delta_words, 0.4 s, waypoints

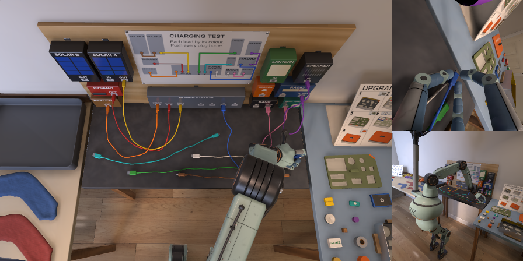R 429 1089 302, 80 59 15, 44 -39 -81, 17, tips 0 -18 146, 12 7 144, -15 10 146. Base. Camera 1877, 1 94 35, 100 -1 0

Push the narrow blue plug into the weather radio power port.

R left 1 up 2 open 6t500498500i505503502m498500500
